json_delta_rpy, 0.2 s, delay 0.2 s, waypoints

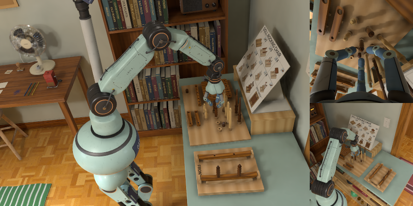R 521 192 118, 0 1 -100, 100 5 0, 29, tips 0 -23 146, 20 11 146, -20 11 146. Base. Camera 379 -1042 1165, -11 77 -63, 99 2 -15

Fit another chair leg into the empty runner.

{"arm": {"position": {"x": 0.0, "y": 0.0, "z": -8.0}, "rotation": {"roll": 0.1, "pitch": -0.3, "yaw": 0.8}, "thumb": {"thumb_x": 0.0, "thumb_y": -0.4, "thumb_z": 0.1}, "index": {"index_x": 0.7, "index_y": 0.4, "index_z": 0.0}, "middle": {"middle_x": -0.2, "middle_y": 0.3, "middle_z": 0.1}}, "base": {"forward": -0.2, "left": 0.3, "turn_left": 0.0}}
